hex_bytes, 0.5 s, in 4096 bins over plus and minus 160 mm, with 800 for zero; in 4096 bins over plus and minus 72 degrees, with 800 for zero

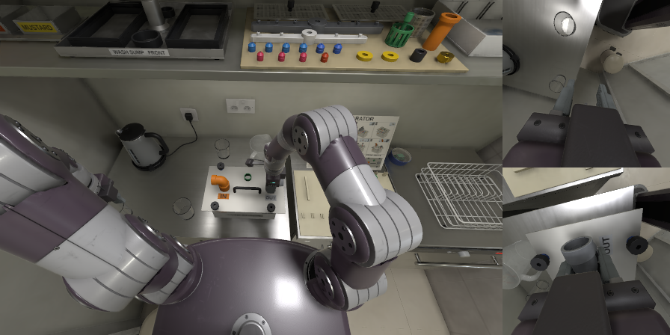R 82 706 384, 1 100 0, -6 0 -100, 44. L -392 542 215, 0 100 1, 13 1 -99, 44. Base. Camera 903, 0 83 55, 100 0 0

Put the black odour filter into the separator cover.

80780B7FC8008008006AE80480C7FC800800800886800800800
